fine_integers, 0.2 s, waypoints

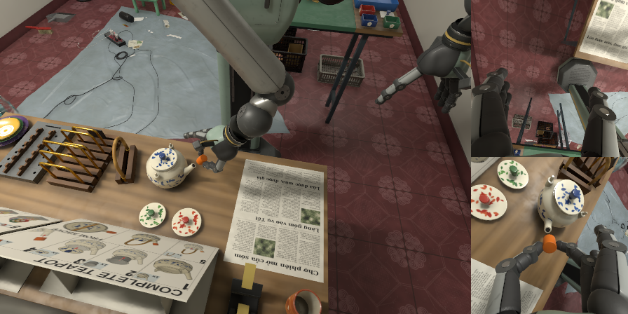R 468 -95 925, -11 -57 -82, -80 -44 41, 17, tips 0 -18 145, 23 78 145, 0 17 146, -23 78 145. L 383 426 1091, 0 0 -100, 0 -100 0, 126, tips 0 76 145, 23 -74 147, 0 -74 147, -23 -74 147. Base. Camera 867 15 1506, -57 -3 -82, -5 100 0
46849,-9461,92458,22550,-11819,2368,1671,0,-1784,14452,2303,7813,14537,0,1657,14618,-2303,7805,14511,38321,42630,109072,31397,7,-33,12610,0,7573,14487,2303,-7403,14656,0,-7403,14656,-2303,-7403,14656,0,0,0

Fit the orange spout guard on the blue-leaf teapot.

46992,-9798,92292,22553,-11818,2365,228,0,-321,13868,2303,7804,14544,0,-524,13614,-2303,7795,14519,38325,42614,109079,31406,6,-16,12610,0,7573,14486,2303,-7403,14656,0,-7403,14656,-2303,-7403,14656,0,-4,3
